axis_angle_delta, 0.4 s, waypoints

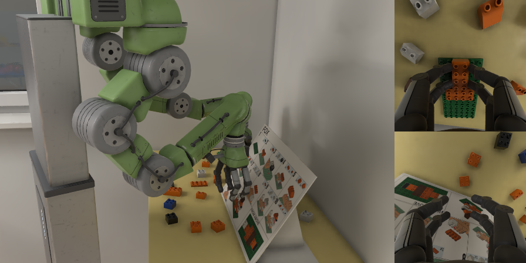R 334 -145 129, 0 0 -100, 0 100 0, 42, tips 18 -29 147, 18 29 147, -18 29 147, -18 -29 147. L 631 212 30, 1 -1 -100, -97 24 -1, 25, tips 18 20 145, 18 -20 146, -18 -20 146, -18 20 146. Base. Camera -245 -938 654, 47 82 -33, 87 -50 1

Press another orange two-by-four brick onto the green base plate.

right position: 0.0 0.0 0.0; rotation: -0.26 0.96 -0.06 0.1; gripper: 4.2; thumb: 0.0 -0.1 0.0; index: 0.0 0.0 0.0; middle: 0.0 0.0 0.0; ring: 0.0 0.0 0.0
left position: -0.2 0.0 -1.6; rotation: -0.30 0.95 0.02 0.3; gripper: 1.0; thumb: 0.0 -2.8 -1.4; index: 0.0 4.0 -2.2; middle: 0.0 4.1 -2.3; ring: 0.0 -4.0 -2.3
base: 0.0 0.0 0.0
